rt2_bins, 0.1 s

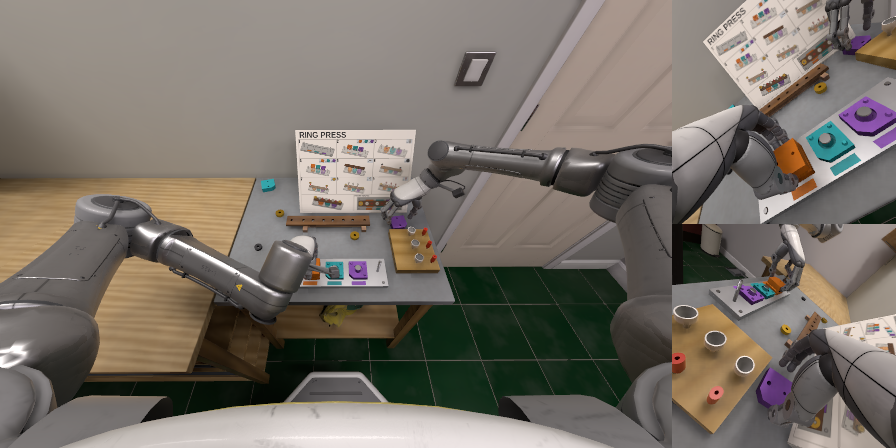R 635 -217 39, 0 0 -100, -16 99 0, 61, tips 12 12 134, 25 89 135, 7 90 135, -11 43 71. L 449 71 46, 1 0 -100, -100 0 -1, 43, tips 14 -21 134, 26 -80 135, 7 -80 135, -11 -46 60. Base. Head 0 50. Camera 133 -1 607, 64 0 -77, 0 -100 0

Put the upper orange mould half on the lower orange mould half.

0 128 128 128 128 128 128 105 128 128 128 128 128 128 128 128 128 128 128 128 128 128 126 128 128 128 186 128 128 128 128 128 128 128 128 128 128 128 128 128 128 128 128 128
